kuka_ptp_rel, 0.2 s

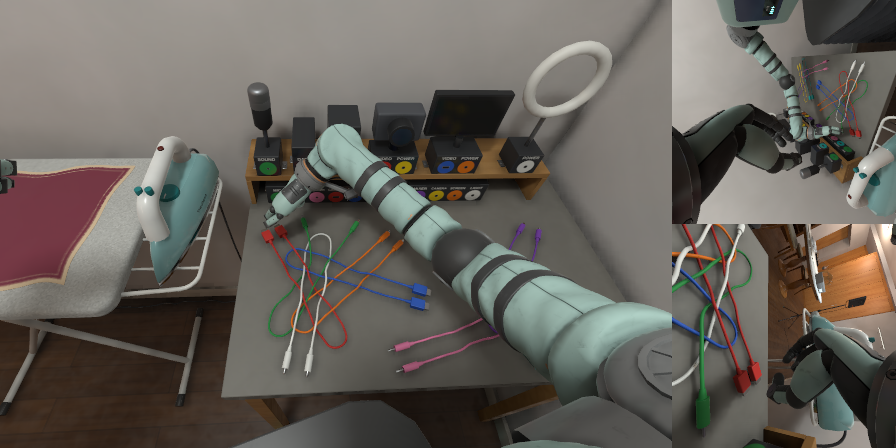R joints 49 20 -22 64 106 -95 -75, 558 -66 74, 34 26 -90, -48 87 7, 9, tips 14 24 90, 15 56 91, 5 37 62. L joints 71 100 -44 125 155 -55 -79, 406 190 406, 64 -31 -70, 44 90 0, 20, tips 13 -23 105, 18 -55 105, 4 -56 105. Torso joints 266. Base. Head -19 46. Camera 121 -25 606, 57 -23 -79, -32 -95 3

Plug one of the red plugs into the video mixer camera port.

R: PTP_REL {A1 -0.53, A2 -0.53, A3 0.06, A4 -1.35, A5 -0.69, A6 0.85, A7 -1.93}
R: GRIP(9.5)
L: GRIP(20.3)
